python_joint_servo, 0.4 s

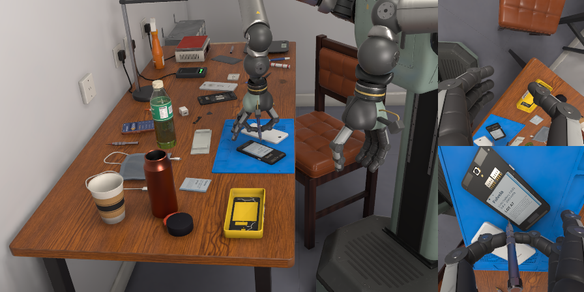R joints 116 34 -129 121 -64 8 -164, 435 -203 58, -4 -8 -100, 91 -42 0, 5, tips 0 -13 129, 23 81 144, 0 10 131, -23 81 144. L joints 139 55 -126 125 -76 15 -26, 472 292 216, 18 0 -98, 98 -2 18, 52, tips 0 36 145, 23 -34 146, 0 -34 146, -23 -34 146. Torso joints 629. Base. Camera 1056 971 770, -33 -80 -49, -90 42 -8
right.servo_j([2.018, 0.596, -2.246, 2.112, -1.118, 0.136, -2.869])
right.gripper.move(0.005)
right.move_thumb(0.000, -0.013, 0.129)
right.move_index(0.023, 0.081, 0.144)
right.move_middle(0.000, 0.010, 0.131)
right.move_ring(-0.023, 0.081, 0.144)
left.servo_j([2.429, 0.964, -2.201, 2.186, -1.319, 0.262, -0.449])
left.gripper.move(0.052)
left.move_thumb(0.000, 0.036, 0.145)
left.move_index(0.023, -0.034, 0.146)
left.move_middle(0.000, -0.034, 0.146)
left.move_ring(-0.023, -0.034, 0.146)
torso.move(0.629)
base.move(0.000, 0.000, 0.000)

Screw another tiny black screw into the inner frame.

right.servo_j([1.966, 0.650, -2.185, 2.082, -1.161, 0.163, -2.319])
right.gripper.move(0.000)
right.move_thumb(0.000, 0.009, 0.112)
right.move_index(0.023, 0.082, 0.144)
right.move_middle(0.000, -0.024, 0.098)
right.move_ring(-0.023, 0.082, 0.144)
left.servo_j([2.429, 0.963, -2.201, 2.185, -1.319, 0.263, -0.449])
left.move_middle(0.000, -0.034, 0.147)
left.move_ring(-0.023, -0.034, 0.147)
